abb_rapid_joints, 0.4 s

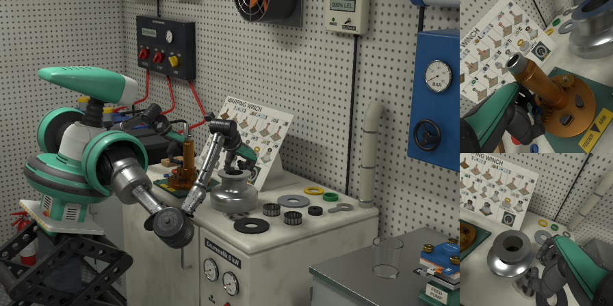R joints 21 63 35 126 85 -94 33, 450 -331 960, 1 34 -94, 100 -1 0, 9, tips 18 30 106, 18 64 108, 7 43 74, -10 40 66, -21 39 59. L joints 85 41 -57 130 55 -95 55, 474 45 880, 0 0 -100, -93 36 0, 8, tips 18 -30 107, 18 -62 108, 6 -45 63, -10 -42 56, -22 -41 51. Torso joints 118. Base. Camera -666 -1875 1595, 55 78 -29, 82 -58 0
T_ROB_R: MoveAbsJ [21.0,63.2,35.1,126.1,85.2,-94.3,33.4], vmax, fine, tool0;
T_ROB_R: g_MoveTo 9.1;
T_ROB_R: Set_thumb [17.5,29.7,106.2];
T_ROB_R: Set_index [17.8,64.0,108.3];
T_ROB_R: Set_middle [6.6,43.5,73.8];
T_ROB_R: Set_ring [-9.9,39.9,65.8];
T_ROB_R: Set_little [-21.1,38.9,59.4];
T_ROB_L: MoveAbsJ [85.3,40.6,-57.3,130.1,55.4,-94.5,55.1], vmax, fine, tool0;
T_ROB_L: g_MoveTo 7.8;
T_ROB_L: Set_thumb [17.7,-30.3,106.8];
T_ROB_L: Set_index [17.9,-61.6,107.9];
T_ROB_L: Set_middle [6.3,-44.6,62.9];
T_ROB_L: Set_ring [-10.1,-42.2,56.1];
T_ROB_L: Set_little [-21.8,-41.4,51.1];
Set_torso [118.1];
Set_base [0.0,0.0,0.0];

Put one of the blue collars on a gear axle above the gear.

T_ROB_R: g_MoveTo 9.3;
T_ROB_R: Set_thumb [17.6,28.9,106.2];
T_ROB_R: Set_middle [6.6,43.5,73.9];
T_ROB_R: Set_ring [-9.9,40.2,65.4];
T_ROB_R: Set_little [-20.8,38.8,59.5];
T_ROB_L: MoveAbsJ [84.3,40.9,-57.9,130.3,54.3,-93.7,55.1], vmax, fine, tool0;
T_ROB_L: g_MoveTo 0.0;
T_ROB_L: Set_thumb [16.7,-33.3,104.8];
T_ROB_L: Set_index [19.1,-56.4,106.4];
T_ROB_L: Set_middle [6.3,-44.6,62.8];
T_ROB_L: Set_ring [-10.1,-43.2,56.1];
T_ROB_L: Set_little [-21.3,-41.0,51.3];
